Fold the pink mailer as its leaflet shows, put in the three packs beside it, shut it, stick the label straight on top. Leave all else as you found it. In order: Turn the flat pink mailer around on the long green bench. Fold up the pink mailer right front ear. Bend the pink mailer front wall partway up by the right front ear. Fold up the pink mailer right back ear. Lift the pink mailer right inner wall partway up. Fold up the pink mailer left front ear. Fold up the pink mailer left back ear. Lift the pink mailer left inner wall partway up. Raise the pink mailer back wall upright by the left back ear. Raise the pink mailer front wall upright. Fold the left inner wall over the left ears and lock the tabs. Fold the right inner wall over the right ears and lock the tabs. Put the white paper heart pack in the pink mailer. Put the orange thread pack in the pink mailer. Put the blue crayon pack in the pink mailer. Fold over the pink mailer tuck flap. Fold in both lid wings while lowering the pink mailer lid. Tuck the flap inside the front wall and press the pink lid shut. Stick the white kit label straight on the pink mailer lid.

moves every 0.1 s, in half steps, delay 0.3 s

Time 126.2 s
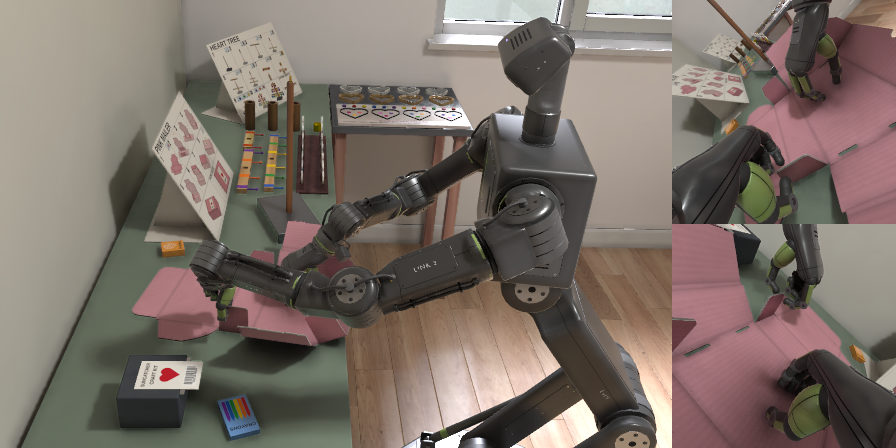C529 R487741590499600499401499489029t519525624i521570625m504569625r488570622l472572609e556705655 L450733561491600500494500400003t518467604i519441605m506456573r490460565l479461559e516680506

Rt493495501i500499500 L501500501t500500502i500501503m500500502r500500501l500500501
Lt500499502r500500501
Rt492495501 Lt500499503i500502503
Rt492495501 Lt500497501i500504501
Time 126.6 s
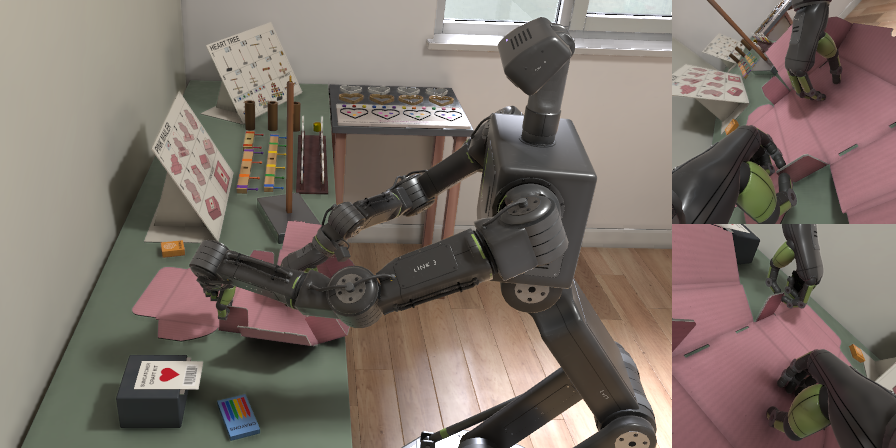C529 R487741590499600499401499490029t519525624i521570625m504569625r488570622l472572609e556705655 L450733561491600500494500400000t518463604i519445605m506457573r490460565l479461558e516680506

Rt491495501 Lt500496500
Rt491494501 Lt500498498i500503498
Ri500500501 Lt501489493i502510492m500500498r500500498l500500498
Rt491493501 Lt502481487i504517486m500500497r500500497
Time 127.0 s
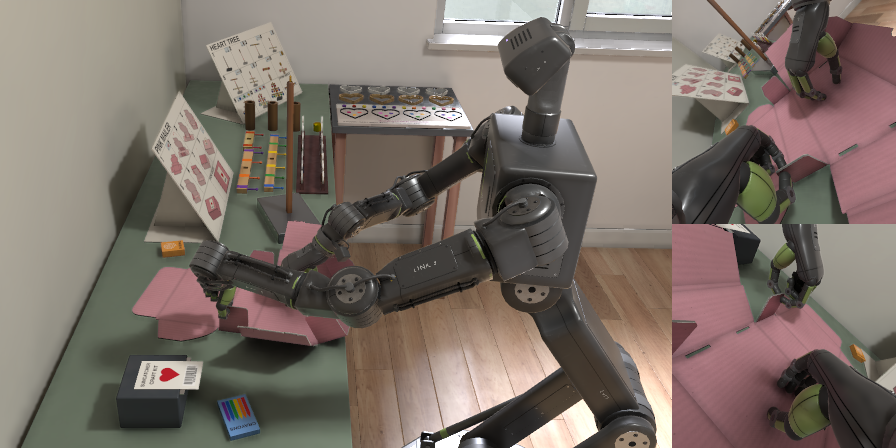C529 R487741590500600499401500490029t517526624i521569625m504569625r488570622l472572609e556705654 L450733561491600500494500400000t518462607i519447609m506457574r490460566l479461559e516680506

Lt503478484i505520483m500500497l501500497
Rt491493500 Lt503479486i504520484m500500497r500500497
L500500500t504479485i505521483m500500497r500500497l501499498
Ri500502500 Lm500500497l500500498
